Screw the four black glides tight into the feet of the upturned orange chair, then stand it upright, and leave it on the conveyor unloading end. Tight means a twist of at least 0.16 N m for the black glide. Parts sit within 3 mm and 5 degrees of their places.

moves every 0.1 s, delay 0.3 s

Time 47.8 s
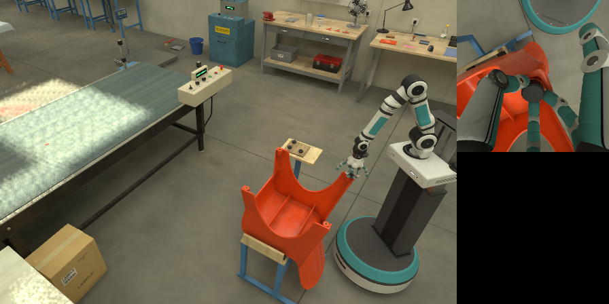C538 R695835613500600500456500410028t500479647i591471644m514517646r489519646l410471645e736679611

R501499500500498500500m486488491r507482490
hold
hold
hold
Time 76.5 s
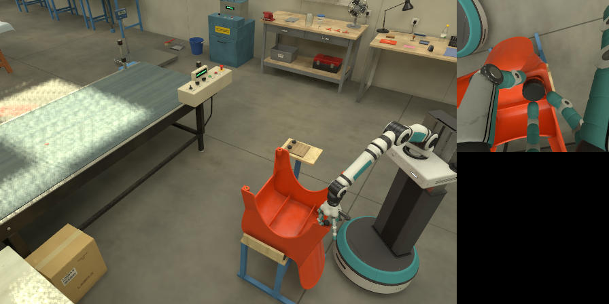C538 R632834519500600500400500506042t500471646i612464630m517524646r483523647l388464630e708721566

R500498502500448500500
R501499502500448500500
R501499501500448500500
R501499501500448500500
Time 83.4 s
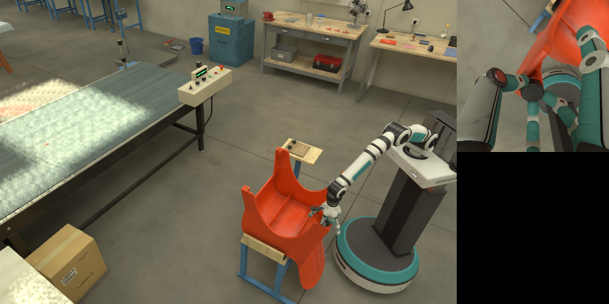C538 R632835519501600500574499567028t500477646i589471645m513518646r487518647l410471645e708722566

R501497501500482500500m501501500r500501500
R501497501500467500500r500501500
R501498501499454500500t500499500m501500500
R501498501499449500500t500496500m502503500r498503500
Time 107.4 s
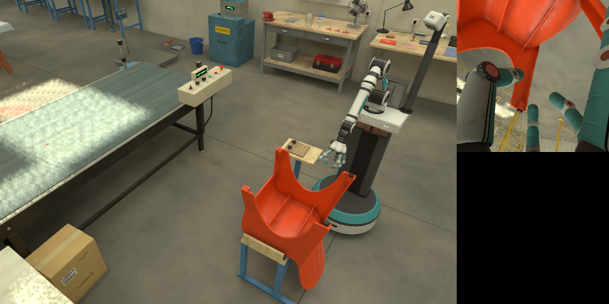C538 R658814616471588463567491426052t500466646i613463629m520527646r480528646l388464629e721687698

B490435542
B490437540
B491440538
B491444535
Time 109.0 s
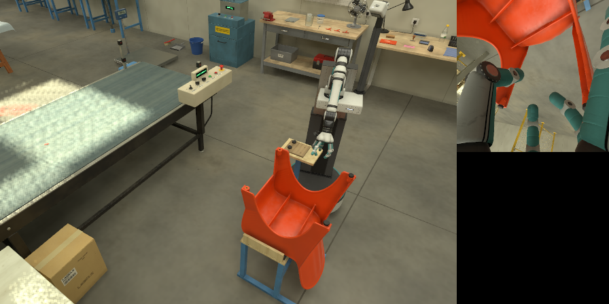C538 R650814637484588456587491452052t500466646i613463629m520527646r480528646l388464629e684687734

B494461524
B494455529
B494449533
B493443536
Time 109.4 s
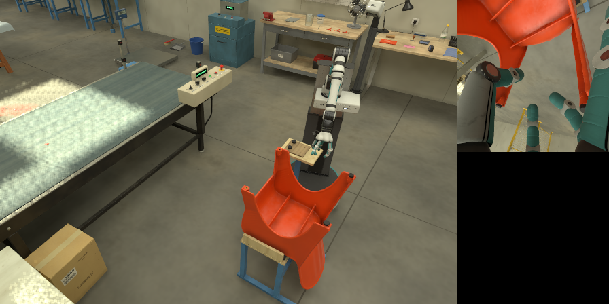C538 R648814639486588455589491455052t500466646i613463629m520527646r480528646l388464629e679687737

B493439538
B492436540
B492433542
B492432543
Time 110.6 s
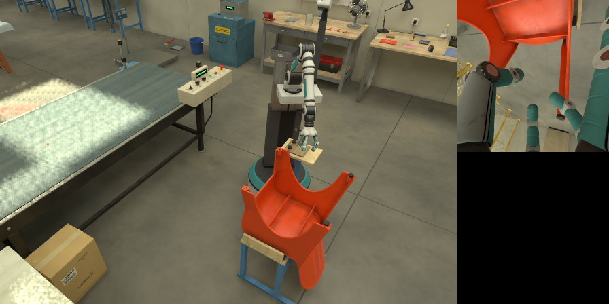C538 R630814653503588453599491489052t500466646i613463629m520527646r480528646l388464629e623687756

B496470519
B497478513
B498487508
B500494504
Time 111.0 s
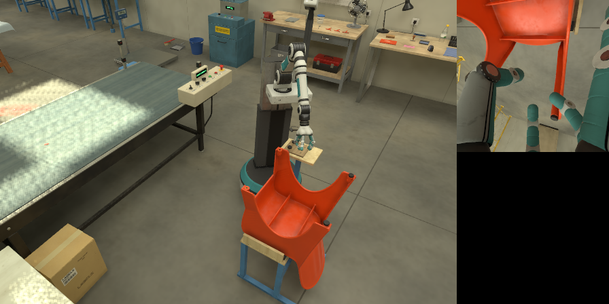C538 R625814656506588454600491497052t500466646i613463629m520527646r480528646l388464629e611687758

B501494504
B503487509
B505477515
B507467521
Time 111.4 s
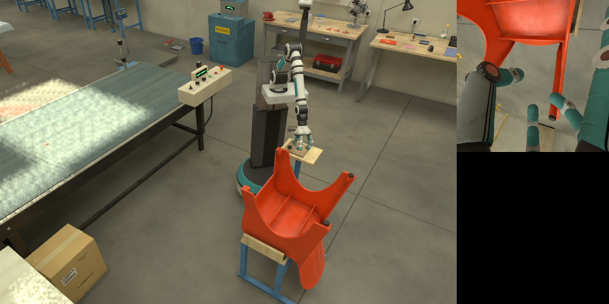C538 R624814656507588454600491499052t500466646i613463629m520527646r480528646l388464629e608687758

B509459526
B511452531
B512446535
B514440539
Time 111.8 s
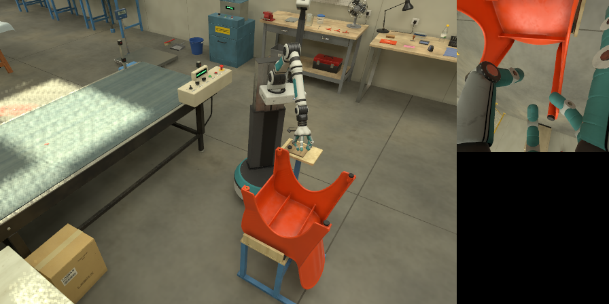C538 R622814654510588454600491504052t500466646i613463629m520527646r480528646l388464629e599687753

B515436542
B516434543
B516433544
B517433544
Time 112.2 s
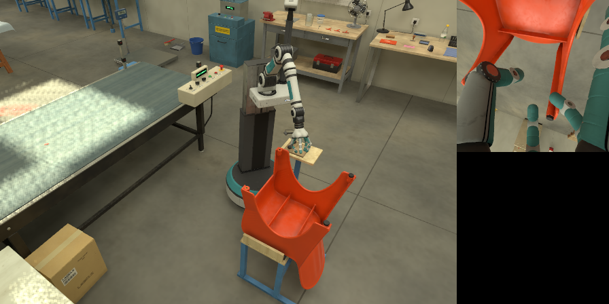C538 R618814648515588455598491515052t500466646i613463629m520527646r480528646l388464629e584687744

B516434544
B515436542
B514440539
B513446535
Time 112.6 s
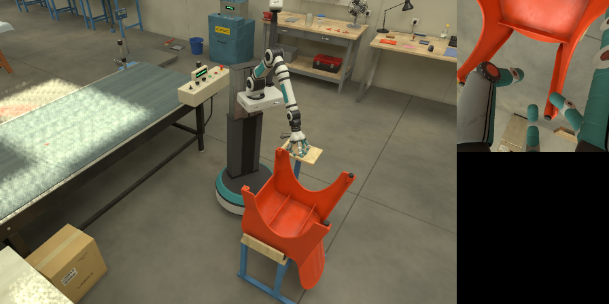C538 R614814640520588458596491528052t500466646i613463629m520527646r480528646l388464629e568687730

B511452531
B509459527
B507467522
B505476516
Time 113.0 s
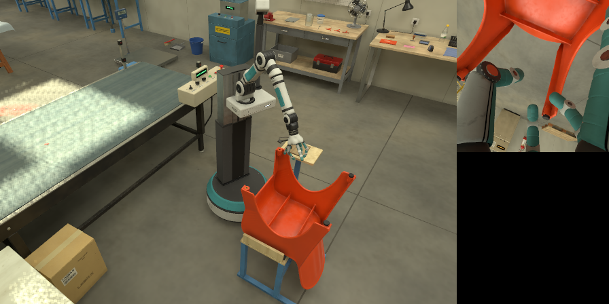C538 R611814632525588460592491539052t500466646i613463629m520527646r480528646l388464629e555687718

B503486509
hold
hold
hold
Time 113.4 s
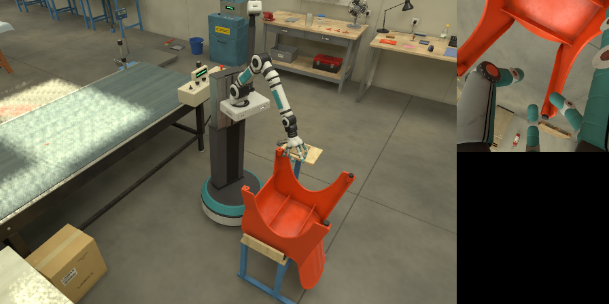C538 R610814629527588462590491544052t500466646i613463629m520527646r480528646l388464629e551687713

hold
hold
R502501511501496502500
R507503524502491504500
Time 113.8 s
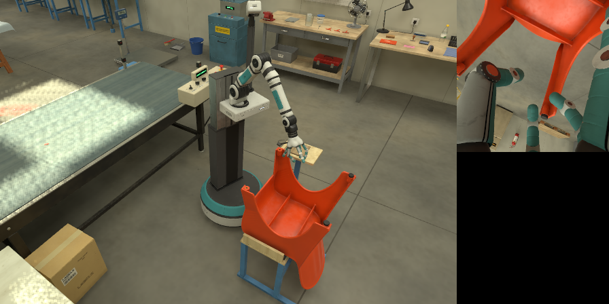C538 R611814629527588462589491544052t500466646i613463629m520527646r480528646l388464629e550687712

R511505535503488505500
R512508541503486506500
R513508545503484507500
R512508546503483508500
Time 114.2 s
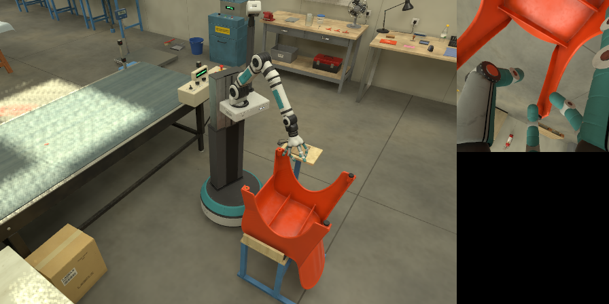C538 R613815635527590466585494552052t500466646i613463629m520527646r480528646l388464629e552686714

R509507546503483507500
R507507547504483507500
R505507546504483507500
R504506545503483507500
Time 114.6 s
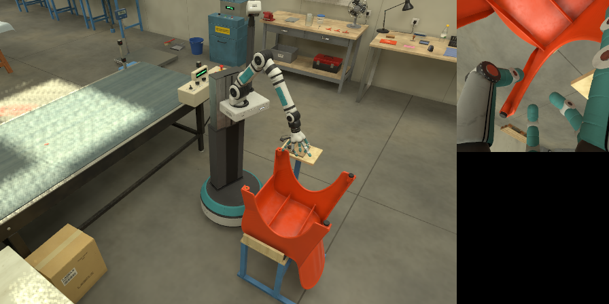C538 R618819655524594476571500570052t500466646i613463629m520527646r480528646l388464629e555685720

R501506545503483507500
R499505545503483507500
R497505544504483507500
R496504543504483507500
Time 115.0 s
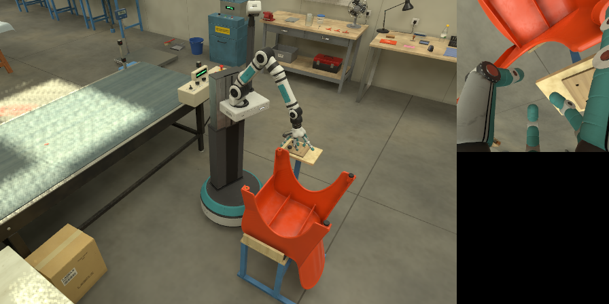C538 R621822675518597485551504586052t500466646i613463629m520527646r480528646l388464629e557683726

R493504542503483506500
R491504541503483506500
R490505541503483507500
R490508538503483507500
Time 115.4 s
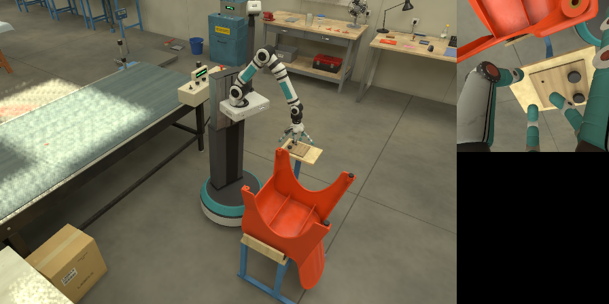C538 R620824692511599493530504595052t500466646i613463629m520527646r480528646l388464629e559683730

R491519528503487505500
R494529516502493503500
R496530507501497501500
R498524502
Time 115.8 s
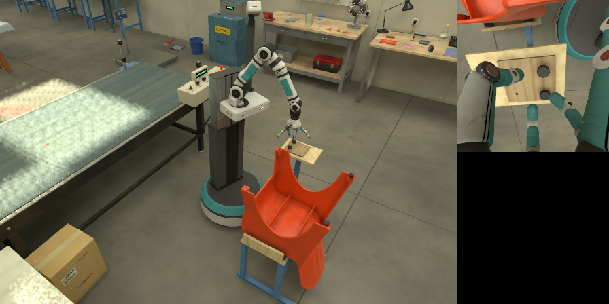C538 R616827709502600498505502600052t500466646i613463629m520527646r480528646l388464629e560682736

R499513500
hold
hold
hold
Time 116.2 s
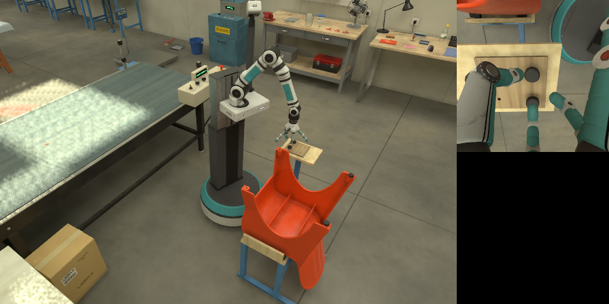C538 R614839714499600500498500600052t500466646i613463629m520527646r480528646l388464629e569688734

hold
hold
hold
R499500500
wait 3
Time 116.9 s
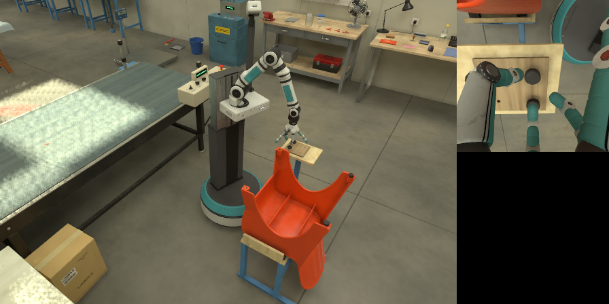C538 R615840714500600500498500600052t500466646i613463629m520527646r480528646l388464629e570688733

R500509502
R501520504
R502526504
R501526503
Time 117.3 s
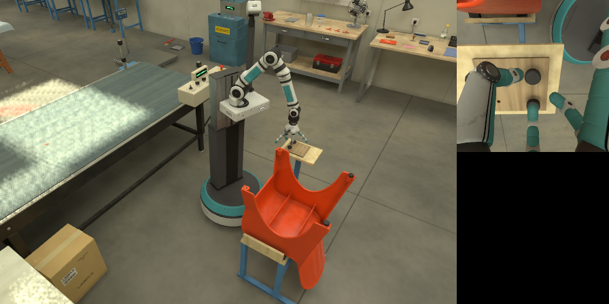C538 R615842714500600500498500600052t500466646i613463629m520527646r480528646l388464629e571689733

R500522501
R499516501
R498508500
hold
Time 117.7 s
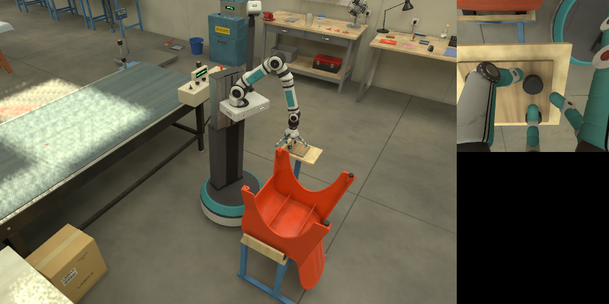C538 R616853715500600500498500600052t500466646i613463629m520527646r480528646l388464629e579697730

R499499500
hold
Rt500501500r501499500
Rt500504500m498497500r503496500
hold
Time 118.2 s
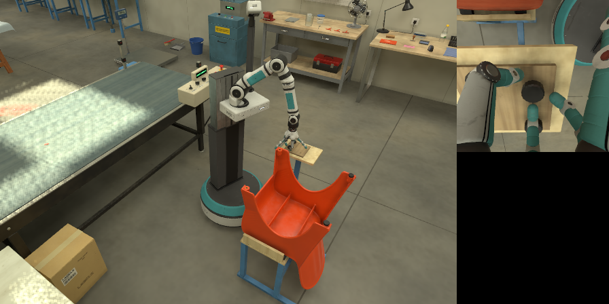C538 R616856715500600500498500600052t500466646i613463629m520527646r480527646l388464629e580699730

Rt500504500m498497500r503496500
Rt500504500m497497500r503496500
Rt500504500m498497500r503496500
Rt500504500m498497500r503496500
Rt500504500m498496500r503496500
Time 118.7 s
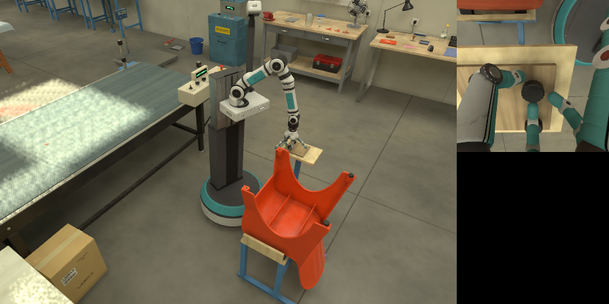C538 R616856715500600500498500600043t500471646i613463629m518525646r483523647l388464629e580698730

Rt500504500m498496500r503496500
Rt500504500m497496500r503496500
R499497500t500499500m497497500r500500499
R498488500t500503499m499499499r502497498
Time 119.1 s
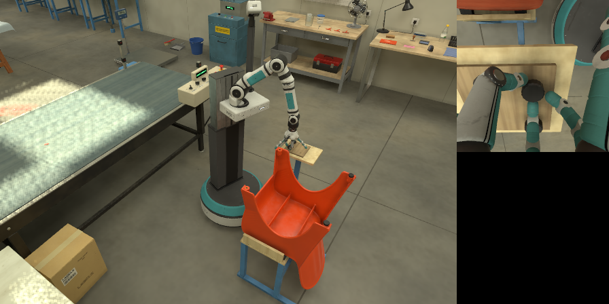C538 R616856715500600500498500600033t500476646i613463629m515521646r486519647l388464629e580698730

R498476500500501500500t500508496i497501503m497496497r505493496l503501503
R495464497500502500500t500511495i494502505m496495496r506492496l506502505
R492457492i494502505l506502505
R486456483500501500500i494502505m495494497r505492496l506502505
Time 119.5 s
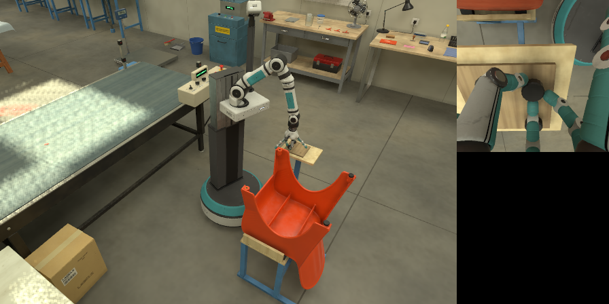C538 R616852715500600500498500600031t500476647i613463629m514519647r487518647l388464630e577695731

R480459474500502500500t500511495i494502505m494493496r506491495l506502505
R475466467501503500500t500512494i494502505m494492496r507490495l506502505
R472473462500503500500i494502504l506502504
R470484458500504501500t500512494i494502504
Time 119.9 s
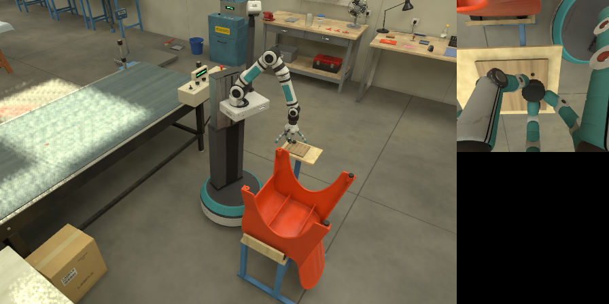C538 R612835710500600499500501600029t500478646i606466635m514519646r487518647l394466635e562683733

R468492456500505501500m493492495
R468497455500505501500i495502503r507489494l504501502
R467497455499505500500i496501502l505502503
R467497455499505500500l506502503
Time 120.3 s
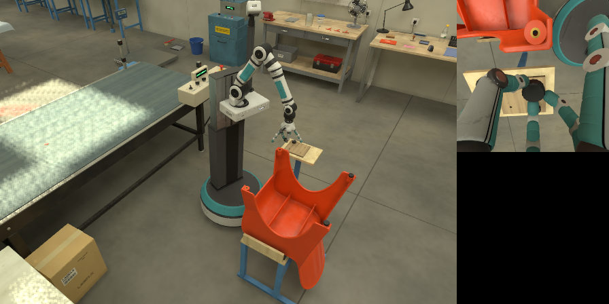C538 R602825695501600500505500600029t500478646i599468640m514519646r488518647l401468640e553680730

R467497455499505501500i497501501
R467498455499505501500i497501502l504501502
R467498455499504500500i496501502l503501502
R467498456499503500500
